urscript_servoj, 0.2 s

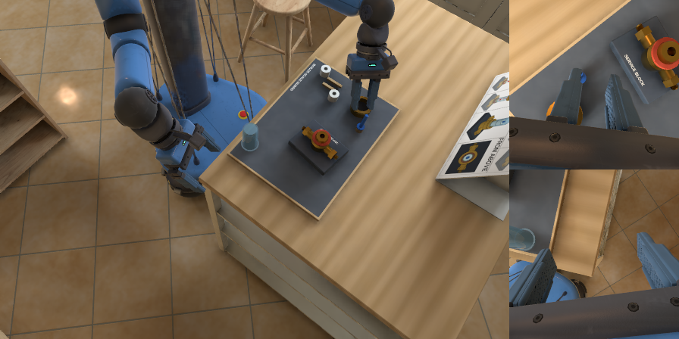R joints 22 2 114 26 -97 130, 501 -283 151, 43 30 -85, 57 -82 0, 94. L joints -1 9 99 19 -80 147, 588 139 121, 45 -32 -83, -58 -82 0, 30. Torso joints 794. Base. Camera 838 -433 956, -30 27 -92, 62 78 2
servoj([0.3900, 0.0365, 1.9817, 0.4562, -1.6866, 2.2709]) # right
rq_move(0) # right
servoj([-0.0142, 0.1597, 1.7192, 0.3249, -1.3909, 2.5616]) # left
rq_move(174) # left
set_torso([0.794])
set_base([0.000, 0.000, 0.0000])

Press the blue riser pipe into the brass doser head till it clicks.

servoj([0.0211, 0.1533, 1.7005, 0.3294, -1.3591, 2.5615]) # left
set_base([0.000, 0.000, 0.0001])
